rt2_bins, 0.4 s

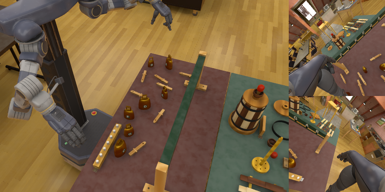R 496 -444 455, 0 0 -100, 100 0 0, 96, tips 15 -12 123, 21 106 124, 4 106 125, -13 107 122, -28 104 102. L 454 366 476, 0 0 -100, -100 0 0, 80, tips 15 12 123, 17 -106 124, 4 -61 109, -12 -63 113, -26 -77 109. Base. Camera 1001 -748 1256, -34 57 -75, 86 51 0

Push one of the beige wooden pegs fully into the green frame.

0 128 128 128 128 128 128 0 128 128 128 128 128 128 128 128 128 128 128 128 128 128 128 128 128 128 128 128 128 64 128 128 128 128 128 128 129 130 118 129 130 113 129 137 98 128 128 128
